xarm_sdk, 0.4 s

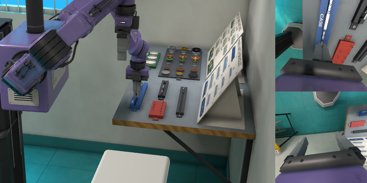R 387 -173 391, 0 0 -100, 0 100 0, 94. L 404 260 52, 0 0 -100, 100 -8 0, 4. Base. Camera 530 -1562 868, -6 91 -40, 100 8 3
right.set_servo_cartesian([386.8, -172.7, 391.4, 180.0, 0.0, 180.0])
right.set_gripper_position(850)
left.set_servo_cartesian([404.1, 259.7, 52.0, 179.9, 0.0, 85.7])
left.set_gripper_position(39)
base.move(0.0, 0.0, 0.0)

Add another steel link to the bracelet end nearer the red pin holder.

right.set_servo_cartesian([387.0, -172.9, 391.3, 180.0, 0.0, 180.0])
left.set_servo_cartesian([405.0, 263.1, 38.1, 179.9, 0.0, 85.7])
left.set_gripper_position(2)
